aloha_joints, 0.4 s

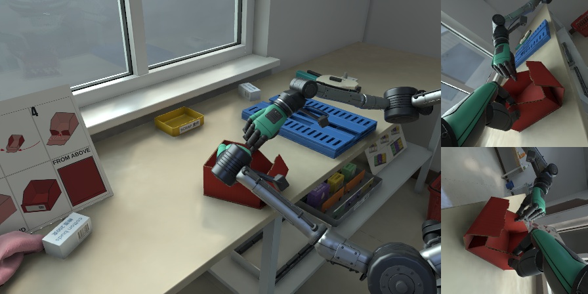R joints 56 30 -42 91 63 -55 -51, 633 -55 873, 51 5 -86, 18 97 16, 0, tips 15 39 124, 17 50 125, 6 45 63, -10 43 56, -22 42 51. L joints 54 21 -23 75 78 -74 -71, 633 84 874, 30 -28 -91, -7 95 -31, 0, tips 15 -42 122, 17 -53 123, 7 -45 63, -10 -43 56, -22 -41 51. Torso joints 201. Base. Camera 385 792 1410, 32 -80 -51, -93 -37 0
[0.943, 0.360, -0.403, 1.307, 1.357, -1.289, -1.242, 0.00, 0.015, -0.042, 0.122, 0.017, -0.053, 0.123, 0.007, -0.045, 0.063, -0.010, -0.043, 0.056, -0.022, -0.041, 0.051, 0.984, 0.523, -0.741, 1.586, 1.105, -0.967, -0.890, 0.00, 0.015, 0.039, 0.124, 0.017, 0.050, 0.125, 0.006, 0.045, 0.063, -0.010, 0.043, 0.056, -0.022, 0.042, 0.051, 0.201, 0.000, 0.000, 0.000]

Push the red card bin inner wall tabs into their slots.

[0.895, 0.368, -0.396, 1.345, 1.349, -1.243, -1.292, 0.00, 0.021, -0.066, 0.111, 0.024, -0.023, 0.103, 0.007, -0.045, 0.063, -0.010, -0.043, 0.056, -0.022, -0.041, 0.051, 0.948, 0.540, -0.739, 1.622, 1.074, -0.912, -0.903, 0.00, 0.024, 0.074, 0.105, 0.024, 0.017, 0.106, 0.006, 0.045, 0.063, -0.010, 0.043, 0.056, -0.021, 0.041, 0.051, 0.201, 0.000, 0.000, 0.000]
